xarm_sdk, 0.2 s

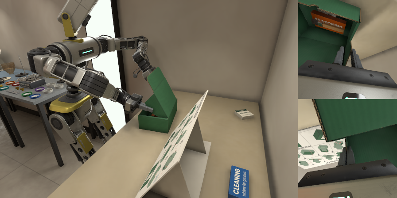R 469 -41 124, 97 -2 -26, 2 100 2, 2. L 446 178 163, 56 1 -83, -4 100 -2, 23. Base. Camera 725 -754 548, -31 84 -43, 94 33 -4
right.set_servo_cartesian([469.0, -41.0, 124.0, 176.3, 74.9, 175.1])
right.set_gripper_position(15)
left.set_servo_cartesian([446.2, 177.9, 162.9, -178.6, 34.1, -176.7])
left.set_gripper_position(175)
base.move(0.0, 0.0, 0.0)

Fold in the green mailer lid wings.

right.set_servo_cartesian([468.8, -40.7, 123.6, 176.6, 74.8, 175.5])
right.set_gripper_position(2)
left.set_gripper_position(191)
base.move(-0.1, 0.0, 0.0)
